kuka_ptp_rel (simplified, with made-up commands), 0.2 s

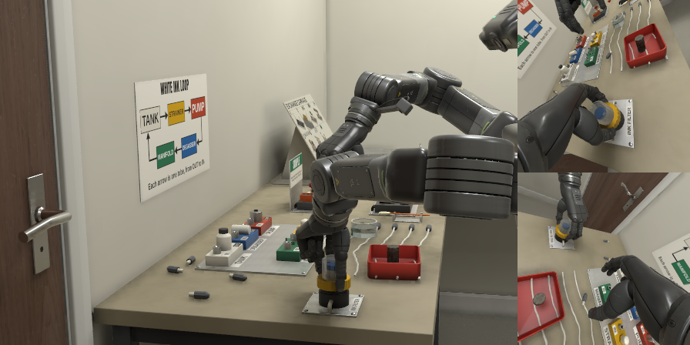R joints 139 59 -108 125 -81 58 -153, 436 -154 154, 0 0 -100, 76 65 0, 80, tips 15 -1 125, 24 94 125, 6 94 126, -10 40 66, -22 39 60. L joints 120 48 -109 114 110 -44 -10, 449 86 51, -6 -2 -100, -35 94 0, 50, tips 14 -14 124, 24 -79 125, 6 -79 125, -10 -43 56, -22 -42 51. Torso joints 169. Base. Camera 427 1301 445, 12 -98 -17, -99 -12 -2

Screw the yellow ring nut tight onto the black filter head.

R: PTP_REL {A1 0.22, A2 0.00, A3 0.14, A4 -0.02, A5 0.19, A6 0.17, A7 -0.01}
R: GRIP(79.9)
L: PTP_REL {A1 -8.14, A2 -3.37, A3 9.77, A4 -8.91, A5 9.95, A6 -13.81, A7 -25.04}
L: GRIP(35.3)
SET_torso({t1 -1.1})
